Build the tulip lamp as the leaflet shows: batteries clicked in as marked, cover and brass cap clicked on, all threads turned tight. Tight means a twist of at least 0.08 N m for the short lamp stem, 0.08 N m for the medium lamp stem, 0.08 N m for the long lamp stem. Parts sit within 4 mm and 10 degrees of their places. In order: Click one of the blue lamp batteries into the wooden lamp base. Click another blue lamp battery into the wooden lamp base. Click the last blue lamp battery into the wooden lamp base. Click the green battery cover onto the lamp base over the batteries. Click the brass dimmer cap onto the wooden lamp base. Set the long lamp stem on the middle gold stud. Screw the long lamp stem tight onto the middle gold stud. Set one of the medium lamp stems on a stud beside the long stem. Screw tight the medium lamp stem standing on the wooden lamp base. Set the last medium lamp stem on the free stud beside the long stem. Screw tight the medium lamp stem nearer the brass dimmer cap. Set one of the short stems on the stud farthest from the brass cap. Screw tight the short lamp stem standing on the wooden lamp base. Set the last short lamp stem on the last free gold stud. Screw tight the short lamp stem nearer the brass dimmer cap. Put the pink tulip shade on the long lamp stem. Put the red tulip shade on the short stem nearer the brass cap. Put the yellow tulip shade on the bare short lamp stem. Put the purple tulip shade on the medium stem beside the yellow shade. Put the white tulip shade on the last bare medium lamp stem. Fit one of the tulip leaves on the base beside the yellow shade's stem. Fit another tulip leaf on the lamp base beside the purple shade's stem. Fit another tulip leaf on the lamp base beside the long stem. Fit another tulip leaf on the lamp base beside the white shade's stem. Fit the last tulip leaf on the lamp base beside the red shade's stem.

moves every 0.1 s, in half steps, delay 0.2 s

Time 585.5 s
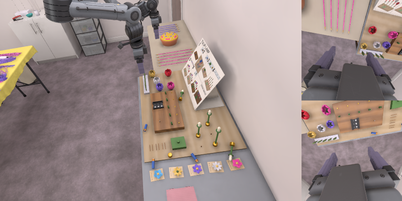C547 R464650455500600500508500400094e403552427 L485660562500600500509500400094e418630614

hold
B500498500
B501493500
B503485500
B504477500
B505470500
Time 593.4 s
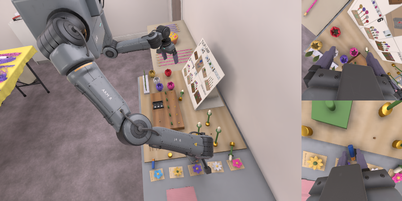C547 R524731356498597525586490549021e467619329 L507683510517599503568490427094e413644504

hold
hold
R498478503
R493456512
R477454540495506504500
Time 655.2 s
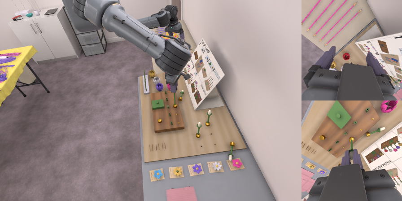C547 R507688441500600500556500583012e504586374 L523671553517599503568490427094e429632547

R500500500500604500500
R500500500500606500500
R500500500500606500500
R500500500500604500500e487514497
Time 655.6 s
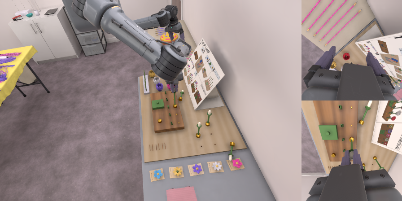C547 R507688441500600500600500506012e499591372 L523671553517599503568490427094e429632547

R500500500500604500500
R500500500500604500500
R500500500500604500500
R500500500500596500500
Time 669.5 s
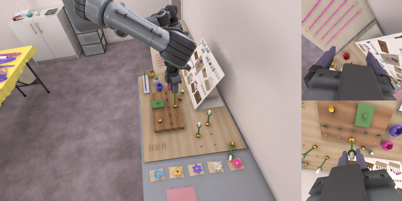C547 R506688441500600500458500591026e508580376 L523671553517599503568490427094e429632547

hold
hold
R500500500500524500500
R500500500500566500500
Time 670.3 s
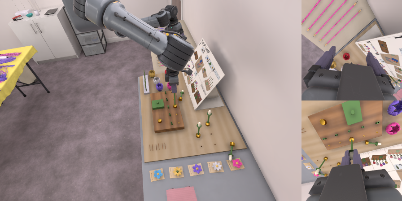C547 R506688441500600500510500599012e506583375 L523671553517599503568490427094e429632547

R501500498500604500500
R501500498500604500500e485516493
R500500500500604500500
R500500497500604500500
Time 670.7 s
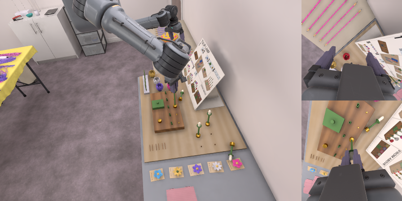C547 R506688441500600500584500554012e501589373 L523671553517599503568490427094e429632547

R500500497500606500500
R498500499500604500500
R498500499500604500500e487514497
R498500499500604500500
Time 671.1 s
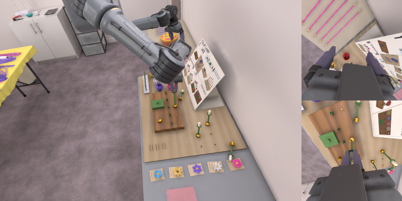C547 R507688441500600500597500477012e497593372 L523671553517599503568490427094e429632547

R498500499500604500500
R498500499500604500500
R498500499500580500500
R498500499500538500500
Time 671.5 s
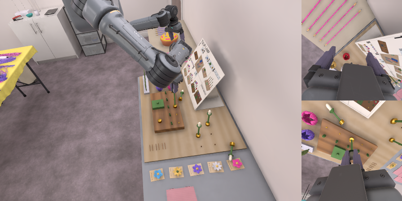C547 R507688441500600500551500414012e493597371 L523671553517599503568490427094e429632547

hold
hold
R498500499500500500514
hold
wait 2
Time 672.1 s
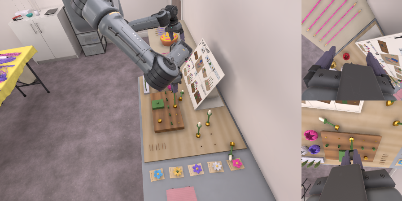C547 R507688441500600500535500406012e493598371 L523671553517599503568490427094e429632547

hold
hold
R499500502500492500500
R500500503500454500500e513488503
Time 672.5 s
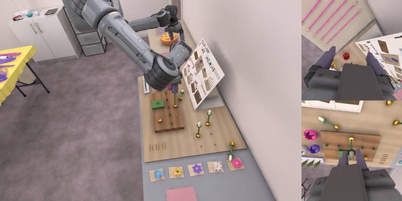C547 R506688441500600500535500406026e492598371 L523671553517599503568490427094e429632547

R503500502500414500500
R503500500500398500500
R500500500500398500500
R498500499500396500500
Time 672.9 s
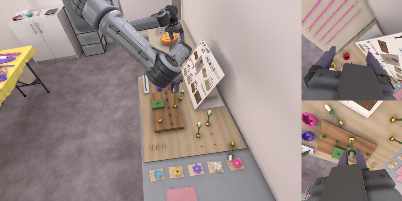C547 R507688441500600500572500431026e495596371 L523671553517599503568490427094e429632547

R500500500500396500500e519478505
R500500500500396500500
R502498501500396500500
R500500500500396500500
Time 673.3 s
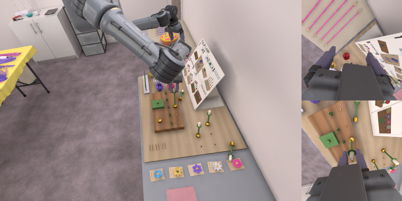C547 R507688441500600500600500503026e498592372 L523671553517599503568490427094e429632547

R500500500500396500500
R500500500500396500500e521476509
R500500500500396500500
R500500500500396500500
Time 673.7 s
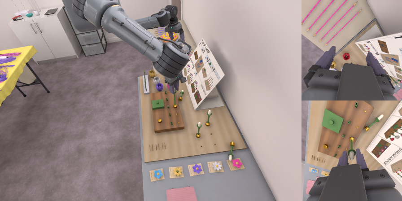C547 R507688441500600500567500574026e502588373 L523671553517599503568490427094e429632547

R500500500500396500500
R500498500500394500500
R500498500500402500473e519476512
R500500500500440500500
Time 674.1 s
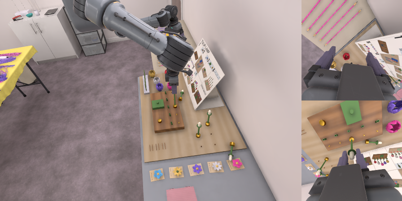C547 R507688441500600500483500599026e507582376 L523671553517599503568490427094e429632547

hold
hold
hold
hold
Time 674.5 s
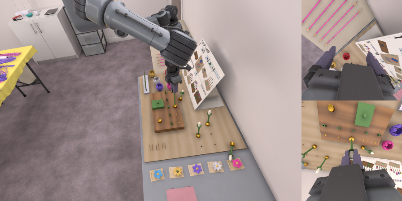C547 R507688441500600500458500591013e508580377 L523671553517599503568490427094e429632547

R498500499500506500500
R498500499500544500500
R500500500499584502500
R500500500500602500500
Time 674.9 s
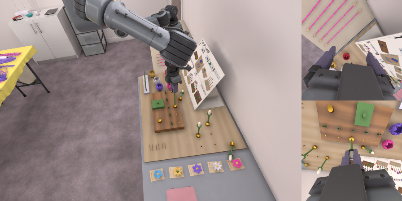C547 R507688441500600500464500593012e508580376 L523671553517599503568490427094e429632547

R498500499500604500500
R500500500500604500500e486518495
R499500502500604500500
R499500502500604500500
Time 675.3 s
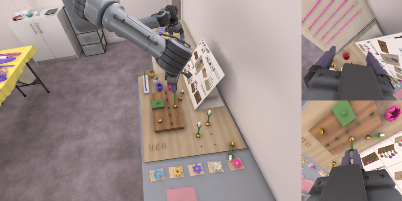C547 R507688441500600500539500592012e504585374 L523671553517599503568490427094e429632547

R499500502500604500500
R499500502500604500500
R500502503500604500500e485516496
R500502503500604500500
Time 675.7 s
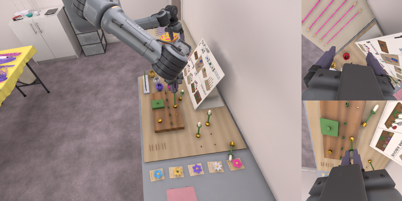C547 R507688441500600500596500526012e499591372 L523671553517599503568490427094e429632547

R500502503500604500500
R502502501500606500500
R502502501500606500500e487516497
R502502501501604498500
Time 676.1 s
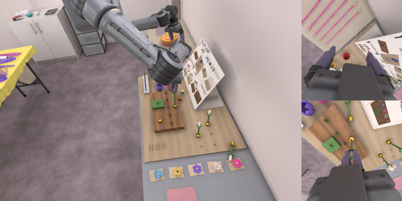C547 R506688441500600500591500458012e497594372 L523671553517599503568490427094e429632547

R502502501500598500500
R500502500500562500500
R500502500500522500500
hold
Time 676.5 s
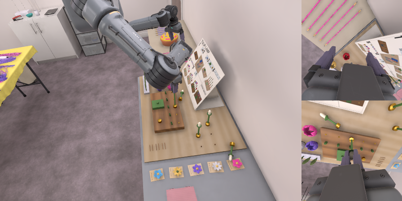C547 R507688441500600500538500407013e493598371 L523671553517599503568490427094e429632547

hold
R500500500500536500500
R500500500500566500500
R500502500500548500500
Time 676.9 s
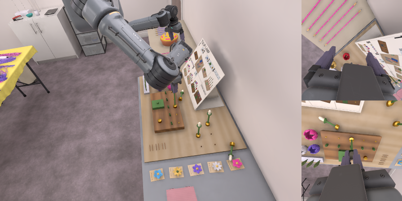C547 R507688441500600500533500406013e493598371 L523671553517599503568490427094e429632547

hold
hold
R500502500500500500517
hold
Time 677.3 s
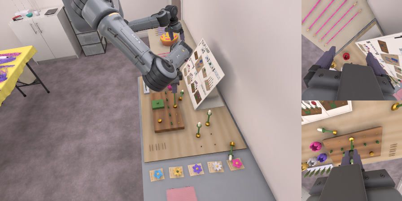C547 R507688441500600500505500400012e491600371 L523671553517599503568490427094e429632547

hold
hold
hold
hold
R500496500e507492500
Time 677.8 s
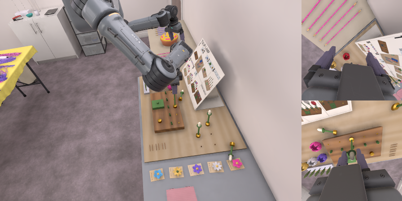C547 R507689441500600500505500400029e491600371 L523671553517599503568490427094e429632547

R500476500e518478499
R500456500e526466495
R500454500e528464496
R500464500e527466498
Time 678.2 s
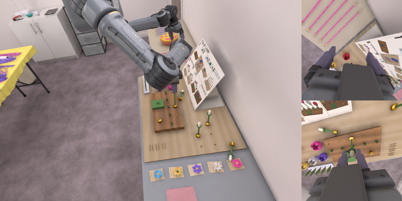C547 R507684441500600500505500400029e494595371 L523671553517599503568490427094e429632547

R500480500e517480501
hold
hold
hold
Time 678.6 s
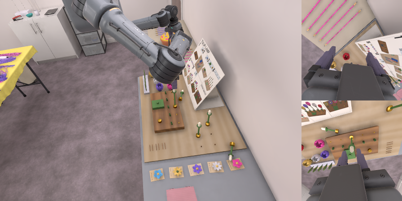C547 R507678441500600500505500400029e498591370 L523671553517599503568490427094e429632547

R500498500 L500498500
R500490500e500488500 L500490500e500488497
R500474500e499474502 L500474500e500472497
R502464501e499464502 L500464500e500462497
R500466500e499464502 L500466500e500462497
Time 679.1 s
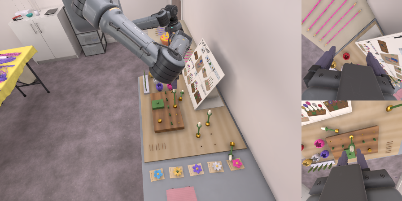C547 R506677441500600500505500400029e498590370 L523670553517599503568490427094e429631548

R500474500e500472500 L500476500e500472497
hold
hold
hold
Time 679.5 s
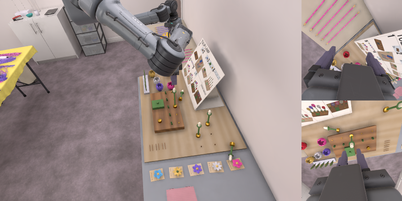C547 R507670441500600500505500400029e498582370 L523663553517599503568490427094e429623547

hold
hold
R502484494500514500507e508484496
R507472485500528500500e514466488
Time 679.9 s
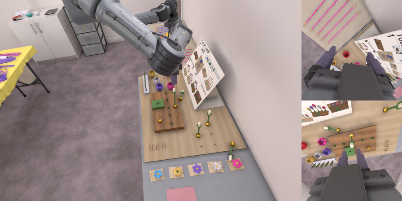C547 R507670441500600500505500400029e498582370 L523663553517599503568490427094e429623547

R523494454500542500500e498464466
R539526424500554500500e472478448
R546542404500562500500
R550546402500564500500e442510448
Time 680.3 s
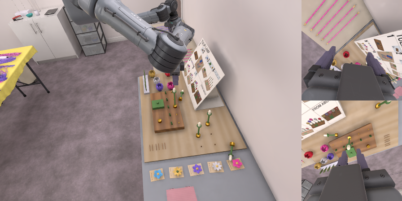C547 R510668434500600500480500402036e499577367 L523663553517599503568490427094e429624547

R553546402500564500500e431532459
R550546399498564499500e426544471
R550546399498562499500e434546484
R550544402500560497500e445546496
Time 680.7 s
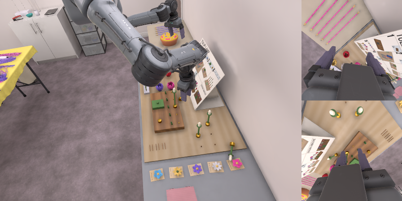C547 R523680409500600500431500427036e483582355 L523663553517599503568490427094e429623547

R543540415500554497500e461538505
R535534431500544500500e477528510
R522530459500528500500e490520513
R509528485498512499500
